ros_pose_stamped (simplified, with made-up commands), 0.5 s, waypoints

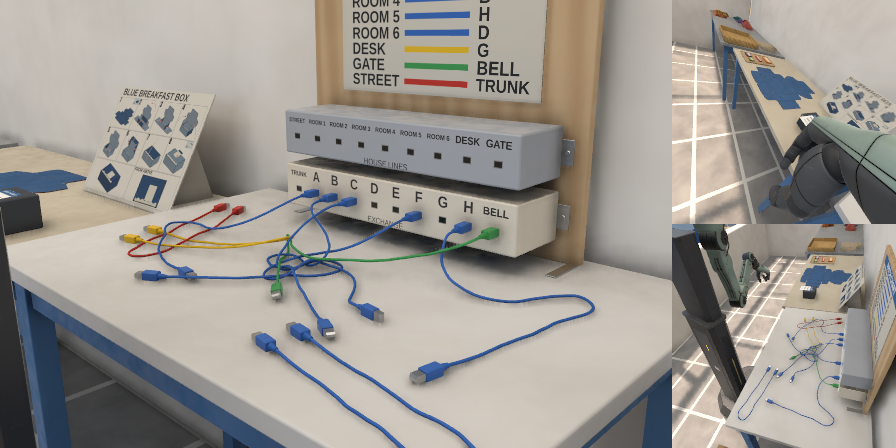R 550 151 170, 4 21 -98, 88 -48 -7, 15, tips 20 32 148, 20 80 150, 8 52 89, -13 49 79. Base. Camera -792 -134 366, 87 -42 -27, -44 -90 -2
pose: {position: {x: 0.5497, y: 0.1508, z: 0.1695}, orientation: {x: -0.857, y: -0.504, z: -0.071, w: 0.083}}
gripper: {position: 0.0154}
thumb: {thumb_x: 0.0197, thumb_y: 0.0320, thumb_z: 0.1483}
index: {index_x: 0.0203, index_y: 0.0805, index_z: 0.1500}
middle: {middle_x: 0.0075, middle_y: 0.0523, middle_z: 0.0894}
ring: {ring_x: -0.0134, ring_y: 0.0486, ring_z: 0.0793}
base: {forward: 0.0000, left: 0.0000, turn_left: 0.000}

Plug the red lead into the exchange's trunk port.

pose: {position: {x: 0.5465, y: 0.1508, z: 0.1714}, orientation: {x: -0.856, y: -0.504, z: -0.074, w: 0.081}}
gripper: {position: 0.0155}
thumb: {thumb_x: 0.0199, thumb_y: 0.0317, thumb_z: 0.1484}
index: {index_x: 0.0201, index_y: 0.0802, index_z: 0.1499}
middle: {middle_x: 0.0083, middle_y: 0.0525, middle_z: 0.0890}
ring: {ring_x: -0.0137, ring_y: 0.0488, ring_z: 0.0790}
base: {forward: 0.0056, left: 0.0000, turn_left: -0.036}
